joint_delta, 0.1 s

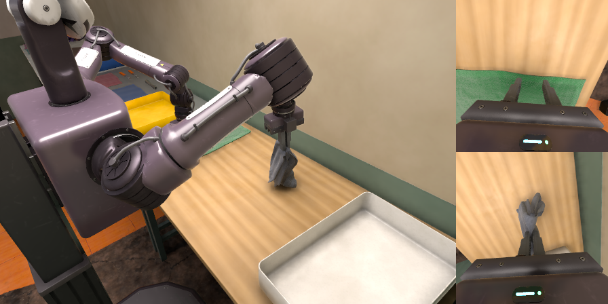R joints 123 24 -126 86 -70 26 79, 565 -162 195, 8 -3 -100, 94 -33 9, 5. L joints 117 45 -129 114 -65 10 61, 438 213 88, 0 0 -100, -100 8 0, 44. Torso joints 693. Base. Camera -54 -640 708, 52 64 -57, 75 -66 -6

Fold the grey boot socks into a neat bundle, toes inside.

R483531516601522416572495 L499499500499500500500500 B500500500
